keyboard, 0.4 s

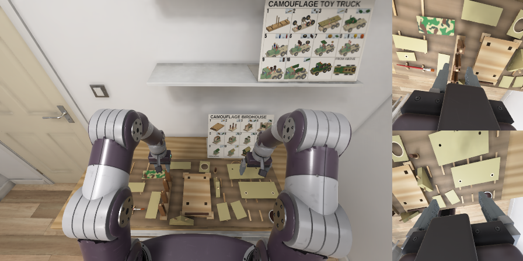R 267 640 391, 0 100 0, 100 0 -2, 94. L -164 664 423, 0 100 0, 100 0 -2, 40. Base. Camera 861, 0 69 73, 100 0 0

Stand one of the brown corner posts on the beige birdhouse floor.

L> d3 f24 w27
